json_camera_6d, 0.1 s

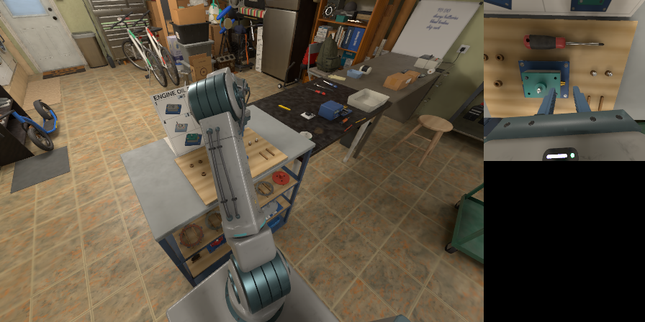R -18 -117 867, 0 71 70, 73 -48 48, 34. Base. Camera 643, 0 -71 -70
{"arm": {"position": [-0.018, -0.117, 0.867], "rotation": [-0.678, -0.517, 0.522, 0.735, -0.476, 0.483], "gripper": 0.034}, "base": [0.000, 0.000, 0.000]}

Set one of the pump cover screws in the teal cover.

{"arm": {"position": [0.014, -0.128, 0.902], "rotation": [-0.881, -0.332, 0.338, 0.474, -0.623, 0.623], "gripper": 0.030}, "base": [0.000, 0.000, 0.000]}
